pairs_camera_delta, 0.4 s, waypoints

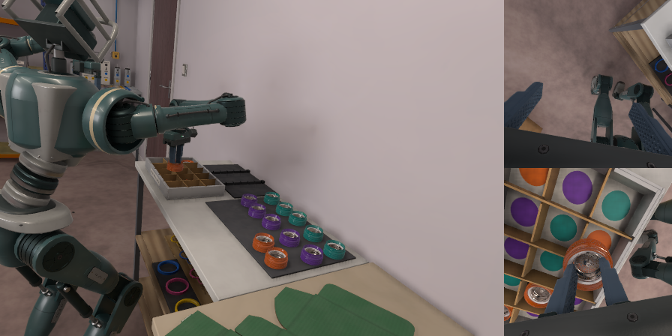R -299 -27 1256, -15 94 30, -42 21 -88, 29. L -692 -323 1347, -15 94 30, 89 26 -37, 110. Base. Camera 499, 15 -94 -30

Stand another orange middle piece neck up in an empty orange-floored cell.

R: position x=-45 y=-9 z=+42 rotation rx=+0.3 ry=+0.0 rz=+0.1 grip=+5 | L: position x=+0 y=+0 z=+0 rotation rx=+0.0 ry=+0.0 rz=-0.1 | base forward=+0 left=+0 turn_left=+0.0
